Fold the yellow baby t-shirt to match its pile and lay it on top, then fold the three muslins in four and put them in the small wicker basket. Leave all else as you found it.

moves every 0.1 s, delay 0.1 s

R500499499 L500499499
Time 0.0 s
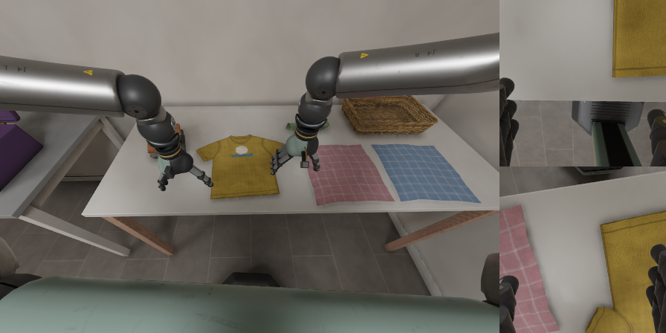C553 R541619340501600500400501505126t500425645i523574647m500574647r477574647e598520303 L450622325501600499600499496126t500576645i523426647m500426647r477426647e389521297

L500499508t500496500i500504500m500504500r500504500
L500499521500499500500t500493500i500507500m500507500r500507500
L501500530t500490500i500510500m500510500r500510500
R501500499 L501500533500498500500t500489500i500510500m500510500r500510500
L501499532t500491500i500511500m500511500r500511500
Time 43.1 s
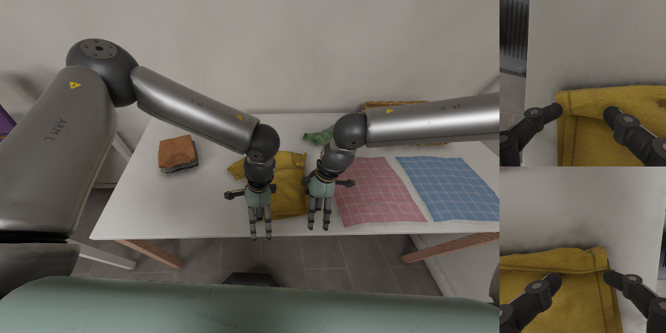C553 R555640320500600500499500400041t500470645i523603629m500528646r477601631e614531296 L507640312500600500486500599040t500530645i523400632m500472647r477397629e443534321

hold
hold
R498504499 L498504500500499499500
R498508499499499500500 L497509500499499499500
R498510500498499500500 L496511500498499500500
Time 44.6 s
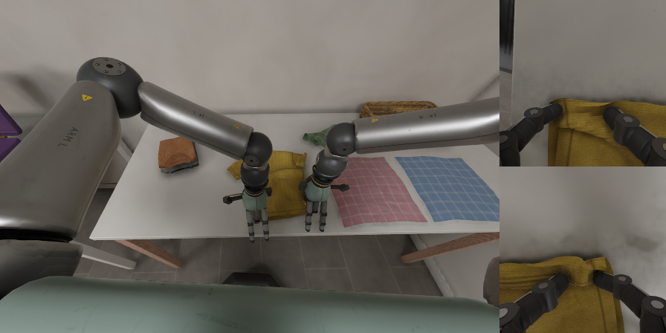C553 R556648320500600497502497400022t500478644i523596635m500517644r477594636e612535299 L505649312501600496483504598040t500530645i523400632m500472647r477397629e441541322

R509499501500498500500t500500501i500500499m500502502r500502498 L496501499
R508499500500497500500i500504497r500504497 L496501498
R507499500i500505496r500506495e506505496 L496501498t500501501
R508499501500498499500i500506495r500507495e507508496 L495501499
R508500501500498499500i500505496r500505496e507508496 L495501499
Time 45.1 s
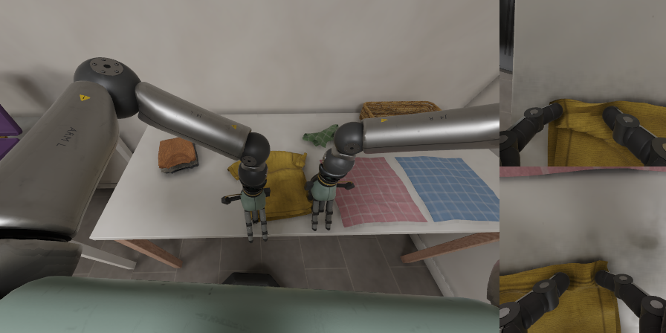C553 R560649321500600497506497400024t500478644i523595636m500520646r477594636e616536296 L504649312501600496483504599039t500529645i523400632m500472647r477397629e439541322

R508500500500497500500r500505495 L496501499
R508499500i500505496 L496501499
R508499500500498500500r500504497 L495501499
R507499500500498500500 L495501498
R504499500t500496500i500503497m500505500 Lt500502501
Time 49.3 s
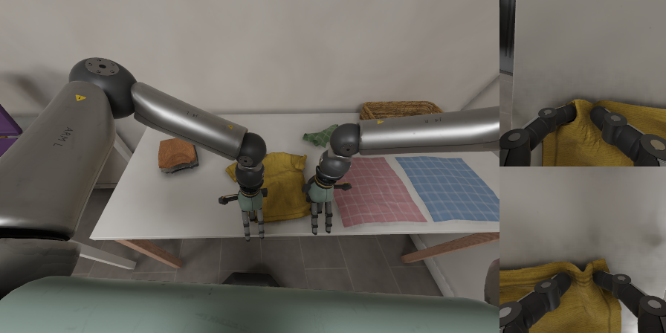C553 R558649319500600496510496401018t500480644i523600630m500516645r477602630e616539297 L502649312501600496483504598013t500517644i523406636m500486646r477406636e438541322

Rt500507498i500494505m500492497r500495504 Lt500499500i500497497m500504499r500496497
Rt500504500i500493505m500498501r500497502 Lt500496499i500499500m500511497r500503503
Rt500501501i500493504m500501502r500499501 Lt500492497i500503502m500516494r500506505
Rt500502500i500493504m500500501 Lt500493498i500506504m500512496r500506505
Rt500502500i500493504r500499501 Lt500496500i500506505m500504499r500506505
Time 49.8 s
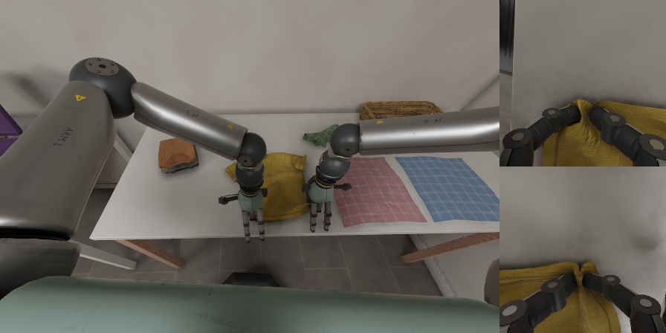C553 R558649319500600496510496401002t500487643i523591638m500507643r477590639e616539297 L502649312501600496483504598004t500514643i523402633m500493644r477401632e438541322

Rt500501500i500495503m500501501r500501499 Lt500498501i500507505m500500501r500506505
Rt500500501i500498502m500502502r500503498 Lt500499501i500507504m500499501r500507505
Rt500499501i500503499m500503502r500505496 Li500502501m500498501r500501501
Ri500506496r500507495 Li500501500r500497498
Ri500507495r500507495 Lt500500501i500497498m500498501
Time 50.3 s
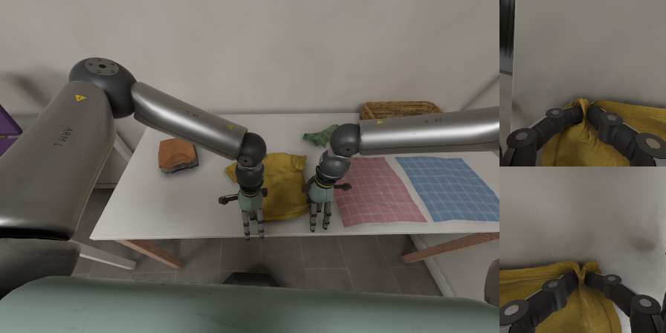C553 R558649319500600496510496401005t500487644i523586641m500509645r477591639e616539297 L502649312501600496483504598002t500513644i523412640m500493644r477409639e438541322

Ri500507495r500507495 Li500496497r500495496
Ri500507495m500501501r500505496 Lt500501500i500494496m500498501
Rt500501500i500506496m500499500r500504497 Lt500499500i500494496m500501500r500495496
Rt500504499i500502499m500494498r500502498 L499500499t500496499i500497498m500506498r500497497
R500498500t500508497i500495503m500488495r500498502 Lt500493497i500504503m500512495r500500499
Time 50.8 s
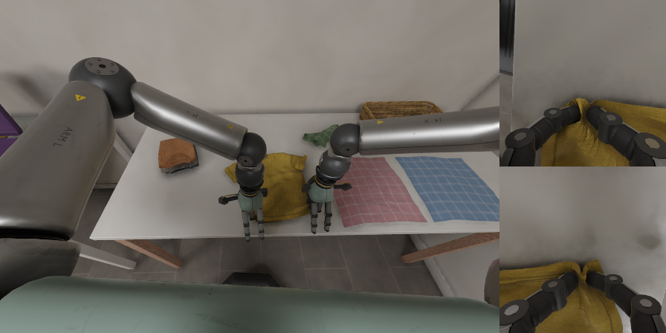C553 R558649319500600496510496401006t500486644i523596635m500510646r477598633e616539297 L502649312501600496483504598004t500513644i523406636m500491645r477404635e438541322

Rt500509497i500493505m500487494r500495504 L499499499t500492496i500507504m500513494r500504503
R499499499i500493504r500494504 Lt500492497i500507504r500507505
Rt500508497i500493504m500488495r500494504 Li500507504
R499497499i500493504r500495503 L500498499i500506504r500507504
R499488500501499500500t500508497i500493504r500493504 L499489500501501500500i500506503r500507504
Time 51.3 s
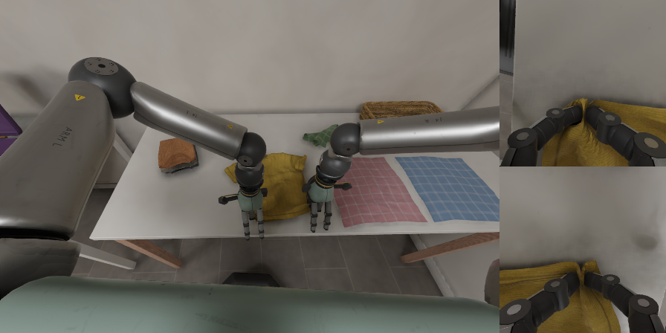C553 R558649319500600496510496401001t500489644i523588639m500507645r477591638e616539297 L502649312501600496483504598000t500511644i523412639m500493645r477409638e437541322

R498479501502499500500i500494503r500493504e501485496 L498479502502502501500i500506503r500507504
R498474500503499500500i500494503r500493504 L497474503503503501500i500506503r500507504e499478496
R498472501503499500500i500495502r500494503 L497472503503504500500r500507504
R497471508504500500500i500497502 L496471510504503500500
R495469516506501500500r500497501 L495469518506501501500i500502501
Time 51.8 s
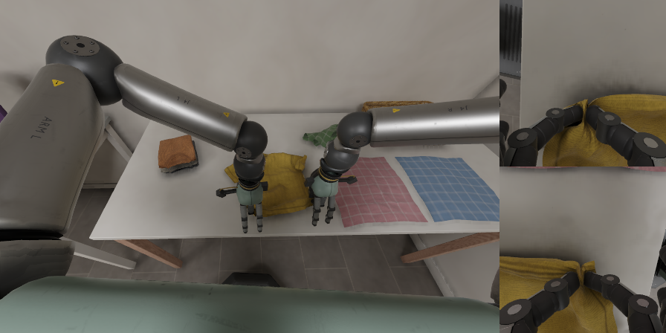C553 R558638320500600500511500401001t500489644i523580644m500507645r477583643e617532294 L501638314500600500487500599000t500511644i523421644m500493645r477418643e436532321

R494468520507501500500r500497501 L494468522507500501500
R494469519507501501500t500509496 L494469521507501501500
R494469518507501501500i500499500r500498501 L493469520507501501500
R494468519507501500500 L494468520508501500500e495471488
R494468519507501500500 L494468521508501500500e498465484
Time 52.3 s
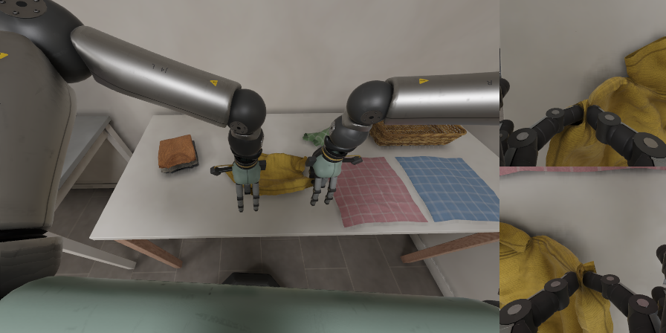C553 R555621331499599513509513401001t500489644i523578645m500507645r477578645e617524291 L498621325499599512490488599000t500511644i523422645m500493645r477421645e432520317

R494469519508501501500 L494469521507501501500e498472486
R494469519508501501500 L494469521507501501500e495481489
R494468520507501500500 L494468521508501501500e494484490
R494469519507501500500 L493469521507501501500e495485490
R494468519508501501500 L493469521507501501500e497479486
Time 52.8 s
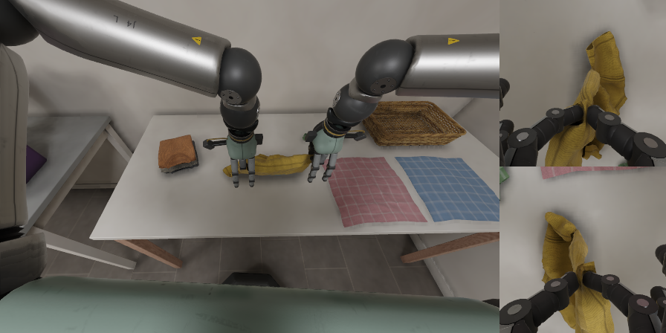C553 R552605342498597526508526404001t500489644i523577645m500507645r477577645e615517289 L495605337498597526492474596000t500511644i523422645m500493645r477421645e430506309

R494469518508501501500 L494469520508501500500e499476482
R494469519507501500500 L495469521508501500500e499480484
R494473522507500500500 L494472524508500501500
R494477526508500500500 L493477528508500501500
R494479528508501500500e490493504 L494479529508501500500
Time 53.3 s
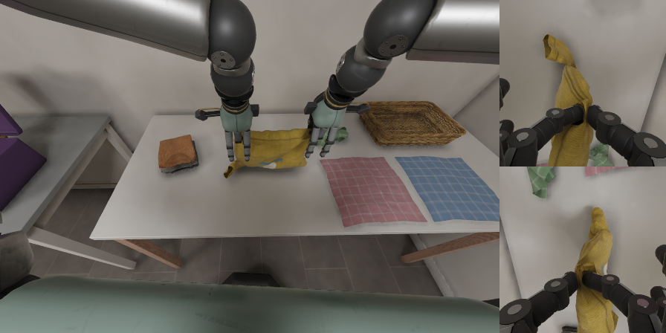C553 R549588354498592539506539408001t500489644i523577645m500507645r477577645e612510288 L492588350497592539494461592000t500511644i523422645m500493645r477421645e428495302

R494479528508501501500e490492503 L494480529508501500500
R494479526508501501500 L493480527508501500500
R494479526508501500500 L494479527508501500500
R494479527508500500500 L494478528508500501500
R494480527508500500500 L494479528508500501500
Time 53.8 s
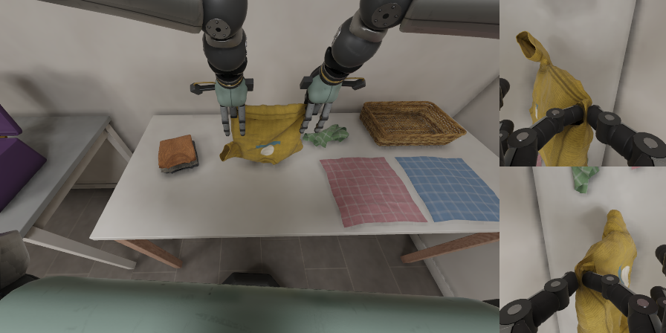C553 R546577370498586552504552414001t500489644i523577645m500507645r477577645e607507290 L489577367498586552495448585000t500511644i523422645m500493645r477421645e427494300

R494480527508501500500 L494479528508501500500
R494480526508501501500 L494480528508501500500
R494478526508501501500 L494479528508501500500
R494478526508501500500 L495479528508501500500
R494479527509500500500e486496506 L494479528508500501500
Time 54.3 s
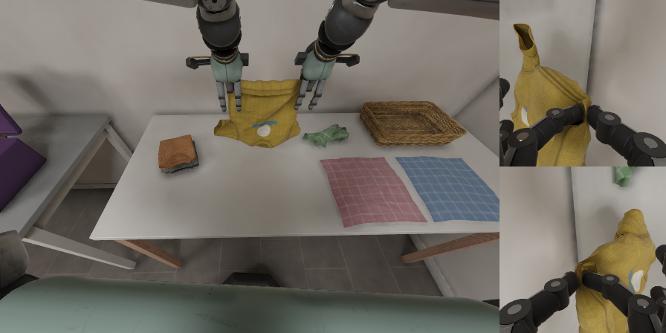C553 R544566385498578563503563422001t500489644i523577645m500507645r477577645e601505293 L486566383498577563497437577000t500511644i523422645m500493645r477421645e427493299

R494481525508500500500 L494481526507500501500
R497487515 L497488515505500500500
R499495504502500501500
hold
hold
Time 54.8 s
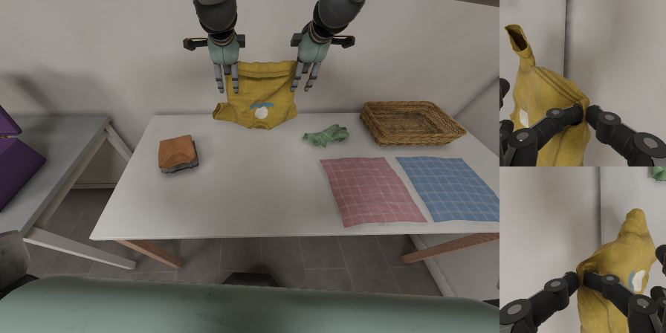C553 R542559396498571570502570429001t500489644i523577645m500507645r477577645e597504294 L484559394497571571497429571000t500511644i523422645m500493645r477421645e428494299

hold
L499499499
hold
hold
R500499498
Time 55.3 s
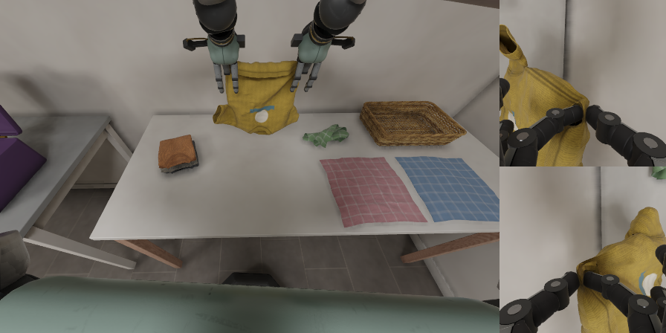C553 R542559396497571571502571429001t500489644i523577645m500507645r477577645e597504294 L484559394497571571497429571000t500511644i523422645m500493645r477421645e428493299

hold
hold
hold
hold
hold
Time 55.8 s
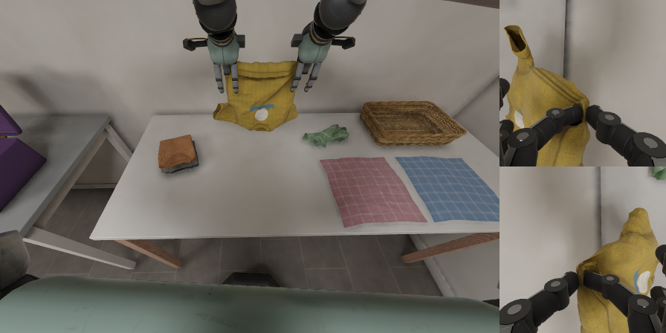C553 R542559396497571571502571429001t500489644i523577645m500507645r477577645e597504294 L484559394497571571497429571000t500511644i523422645m500493645r477421645e428493299

hold
hold
hold
hold
hold
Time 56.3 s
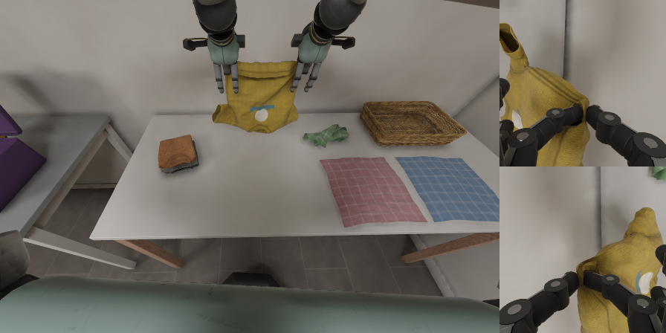C553 R542559396497571571502571429001t500489644i523577645m500507645r477577645e597504294 L484559394497571571497429571000t500511644i523422645m500493645r477421645e428493299

hold
hold
hold
hold
hold
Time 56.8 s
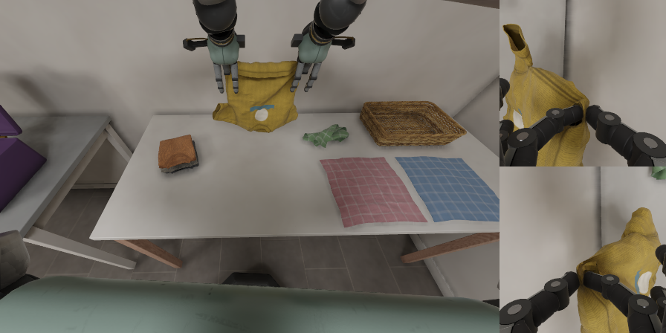C553 R542559396497571571502571429001t500489644i523577645m500507645r477577645e597504294 L484559394497571571497429571000t500511644i523422645m500493645r477421645e428493299

hold
hold
hold
hold
hold
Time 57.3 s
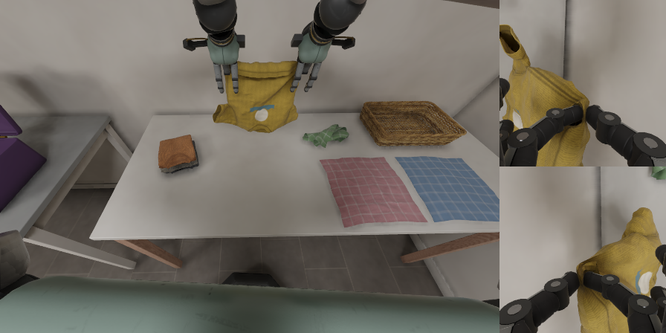C553 R542559396497571571502571429001t500489644i523577645m500507645r477577645e597504294 L484559394497571571497429571000t500511644i523422645m500493645r477421645e428493299

hold
hold
hold
hold
hold
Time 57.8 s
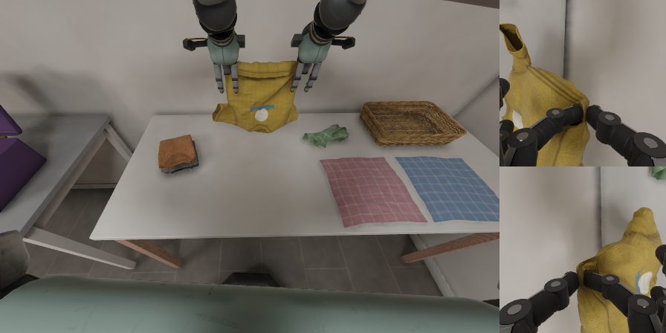C553 R542559396497571571502571429001t500489644i523577645m500507645r477577645e597504294 L484559394497571571497429571000t500511644i523422645m500493645r477421645e428493299

hold
hold
hold
hold
hold
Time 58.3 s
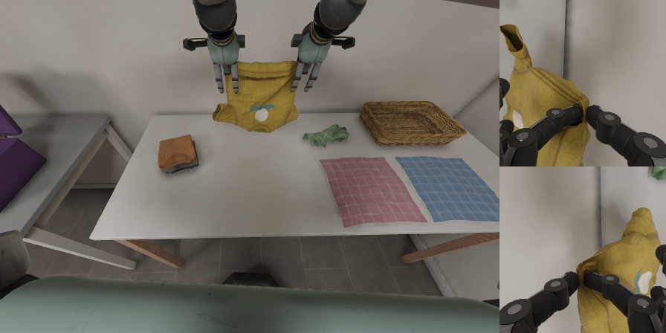C553 R542559396497571571502571429001t500489644i523577645m500507645r477577645e597504294 L484559394497571571497429571000t500511644i523422645m500493645r477421645e428493299

hold
hold
hold
R499509498499500500500 L499509498498501500500
R499518496497500499500 L499518497497501500500
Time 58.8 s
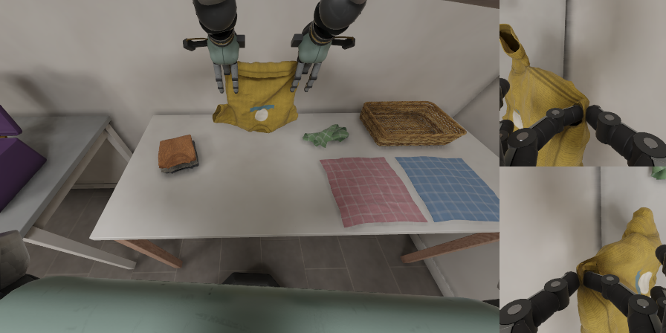C553 R542559396497571571502571429001t500489644i523577645m500507645r477577645e597504294 L484559394497571571497429571000t500511644i523422645m500493645r477421645e428493299

R498523496496500499500 L498523497497500500500
R498522495496500500500 L498522495496500500500
R499521487496500500500 L499521486495500500500
R500518478495500500500 L500519478495500500500
R500518474494500500500 L500518474494500499500
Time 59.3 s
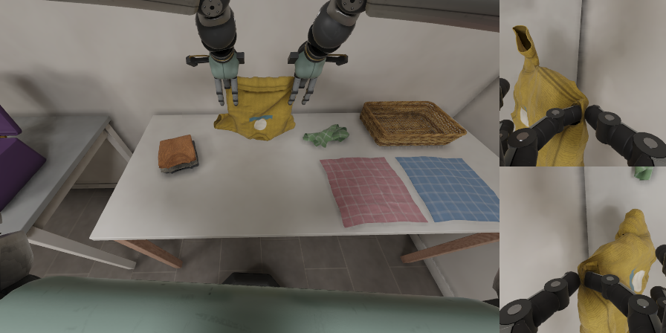C553 R541571393498575566503566425001t500489644i523577645m500507645r477577645e598508296 L484571391498576565498435576000t500511644i523422645m500493645r477421645e427497302

R500519474494500500500 L500519474494500499500
R500520475494500500500 L500520475494500500500
R501520476493500500500m500488494e503502500 L500520476493500500500e500503502
R501521475493500499500 L500521476493500500500
R500520475493500499500 L500520475493500500500
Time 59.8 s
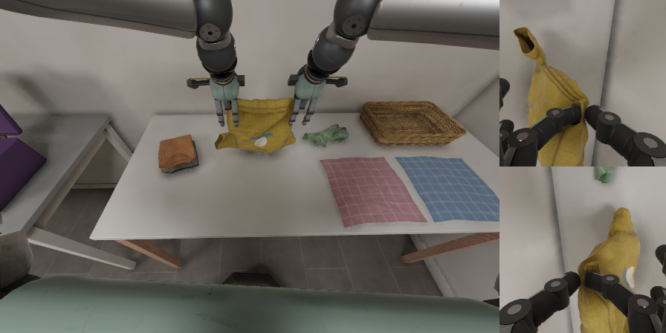C553 R541582379498582556502557418001t500489644i523577645m500507645r477577645e601510296 L484582378498583556497444583000t500511644i523422645m500493645r477421645e424499303

R500521475492500500500 L501521475492500500500
R501521476492500500500 L501521476492500500500
R502522476492500500500 L501522476493500500500
R501521476492500500500 L501521476493500500500
R500521475493500500500 L500521475492500499500
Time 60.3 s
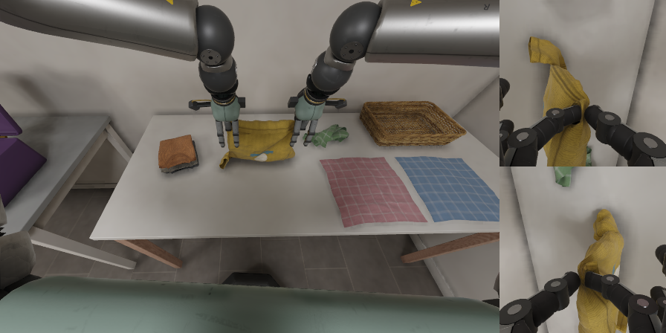C553 R542594366498589545503545411001t500489644i523577645m500507645r477577645e604513296 L485594365498589545497455589000t500511644i523422645m500493645r477421645e423502305

R500520476493500499500 L500520476492500499500e500507504
R501521476492500499500 L501522476492500500500
R501521476492500500500e500506503 L501522476493500500500
R501521476493500500500 L501521476493500500500
R501522475493500500500 L501521476493500500500
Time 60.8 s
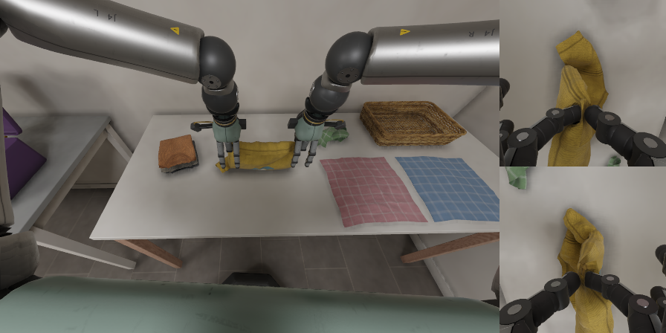C553 R543606353499595532503532405001t500489644i523577645m500507645r477577645e605516297 L485606352499595532497468595000t500511644i523422645m500493645r477421645e422506308

R501521476492500500500 L501521475492500500500
R501521476492500500500 L501521476492500499500
R501521476493500499500 L500521477493500499500
R500522476493500499500 L500522476493500500500
R500522476492500500500 L501522475493500500500
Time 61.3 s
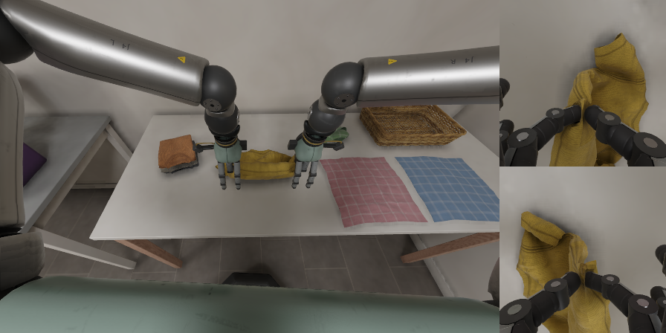C553 R543618340499598518503519402001t500489644i523577645m500507645r477577645e606522299 L486618339499598518497482598000t500511644i523422645m500493645r477421645e422513311

R501521476492500500500 L501521476492500500500
R501521475492500500500e499510504 L501521476492500500500e503514507
R500520477493500500500e498509504 L500520477493500500500e503512506
R500516478492500500500 L500517477492500499500e502512505
R499512479491500500500 L500513479491500499500
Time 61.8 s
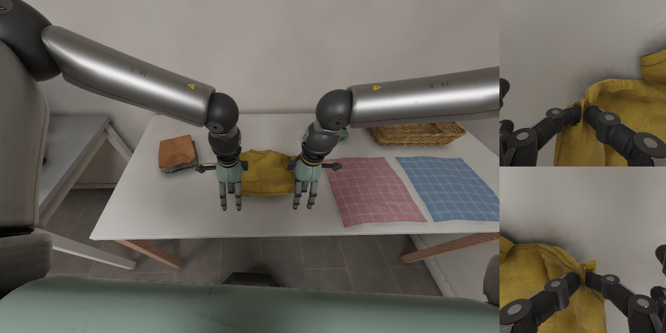C553 R544630327500600504503504400001t500489644i523577645m500507645r477577645e606528301 L486630326499600504497496600000t500511644i523422645m500493645r477421645e424520315

R499511479491500500500 L500511480491500500500
R499511479491500499500 L500511479491500500500
R500511479491500499500 L501511479491500499500m500513494
R500510481492500500500 L501510481491500499500
R499506488495500500500 L500506488
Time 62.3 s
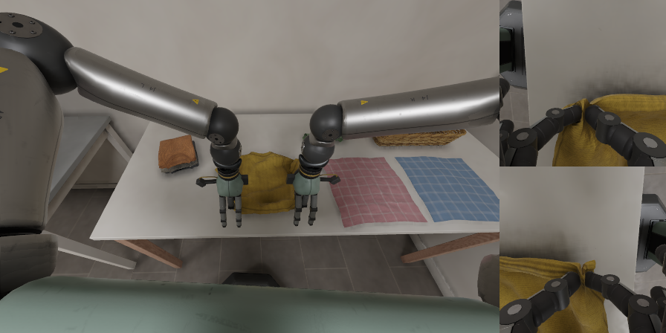C553 R544637316501599487503487401001t500489644i523577645m500507645r477577645e605533303 L487637314500599487497513599000t500511644i523422645m500493645r477421645e423526317

R500501495498500500500 L500501495t500492496
hold
hold
R499499500
hold
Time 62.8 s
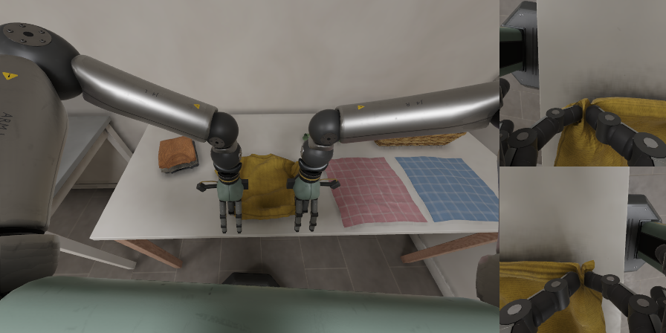C553 R544639312500598482503482402001t500489644i523577645m500507645r477577645e605534304 L487639311501598483497517598000t500511644i523422645m500493645r477421645e423528318

hold
hold
hold
R500507498503500500500 L499507499503500500500
R500515498506500500500 L499515498506500500500
R500518497507500500500 L499518497507500500500
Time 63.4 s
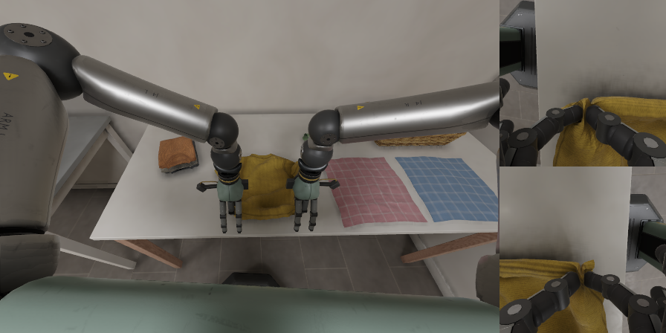C553 R544640313500599484503484401001t500489644i523577645m500507645r477577645e605535304 L487640311501599484497516599000t500511644i523422645m500493645r477421645e424529318

R501517498507500500500 L499517498507500500500
R501512498505500501500 L499512498505500500500
R500507497503500501500 L499507497503500500500
R500504497503500500500 L499505497502500500500
R500503497t500508497i500501500r500501500 L499504497502500500500t500492497
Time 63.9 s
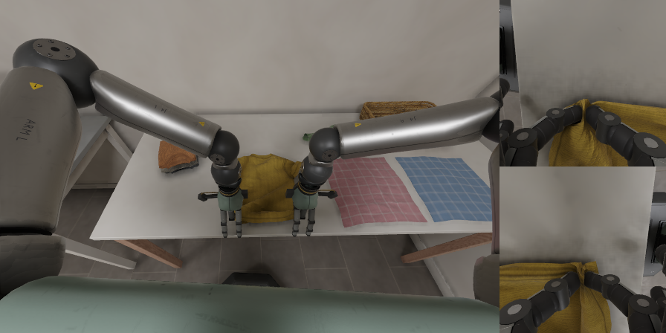C553 R544648312500600494503494400001t500489644i523577645m500507645r477577645e607540304 L487648310500600494497506600000t500511644i523422645m500493645r477421645e426534319

R500502496501500500500t500505498i500507497m500492496r500507497 L499502497t500495498i500493497m500508497r500494497
Rt500501500i500517491m500499500r500515491 L499500497t500499500i500484491m500500499r500487492
R499500497t500494501i500518488m500508501r500519488 L499500497t500506501m500492502r500480487
R499500497t500496501i500517488m500506502r500515490 Lt500504501i500484490m500494502r500483488
R500500497t500492501i500511491m500510501r500513491 L499500497t500508501i500488491m500491502r500488491
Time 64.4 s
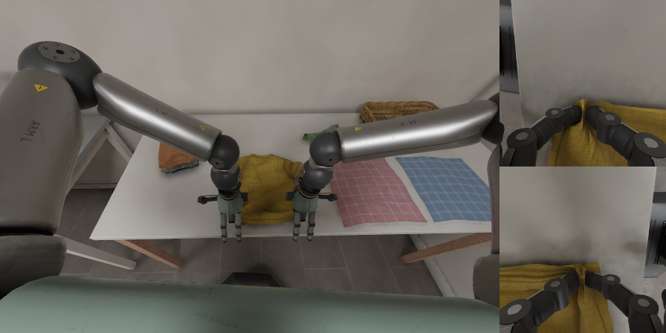C553 R544649311500600496503496400003t500488644i523591638m500509645r477590638e607541304 L486649310500600496497504600002t500512644i523410639m500492645r477410639e426534320

Rt500495501m500504501 Lt500506502i500491493m500496501r500494495
R500500498t500492501m500506500 L499501498t500509501m500493500
R500500498m500503500 L499501498t500506501m500496500
R500500498t500490501m500506500 L499501498t500510501i500499499m500493500r500499499e502498500
R500500498t500492501m500502501 L499501498
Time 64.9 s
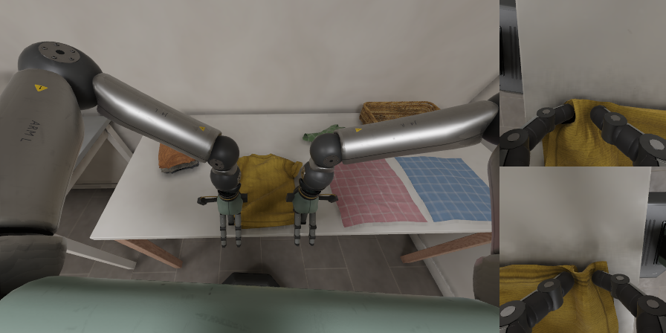C553 R544649310500600496503496400018t500481645i523602629m500517646r477601630e607541304 L486649309500600496497504600017t500517644i523398630m500483646r477398630e426534320

R500500498t500490500m500504500 L499501498t500512501m500492500
R500500498m500502500 L499501498m500497500
R500500498t500490500m500506500e497496501 L499501498t500513501m500497500
R500500497m500503500e497496501 L498501498t500511501
Rt500491500m500506500e500500500 L498501498t500513501m500496500
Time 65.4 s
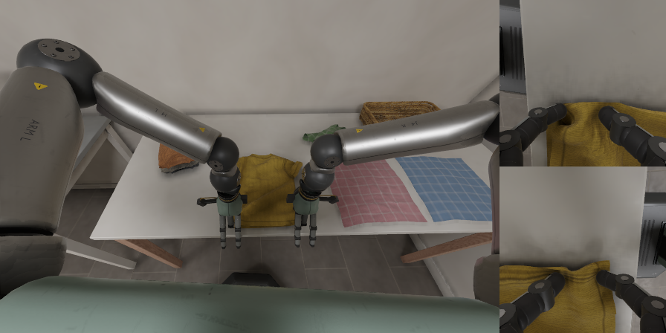C553 R544649309500600496503496400032t500472644i523602629m500522646r477601630e607540304 L486649308500600496497504600032t500526644i523398629m500476646r477398629e427534320

R500500498 L499501498
R500500498t500493500m500507500 L499501498t500511500m500495500
Rm500507500 L499501498
R500500499m500506500 Lt500506500
R500498499t500501500m500496499r500501499 L498499499t500499500i500501501m500505499r500501501
